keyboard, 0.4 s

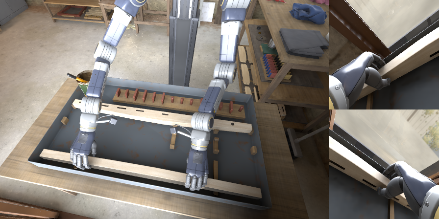R -317 691 242, -6 95 -31, -17 -31 -94, 35, tips 15 21 125, 21 71 126, 4 71 125, -13 72 122, -28 70 109. L 92 690 167, -6 95 -30, 17 31 94, 34, tips 15 -21 124, 21 -70 125, 4 -71 125, -13 -71 122, -27 -70 109. Base. Camera 744, -1 80 59, 100 1 0

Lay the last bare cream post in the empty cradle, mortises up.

R> f1 w1 x18 thumb 4 35 -14 index -1 -16 -6 middle 0 -7 -3 ring 0 -2 -1 L> a1 f1 x18 thumb 4 -32 -12 index 0 14 -5 middle 0 5 -3 ring 1 0 -1
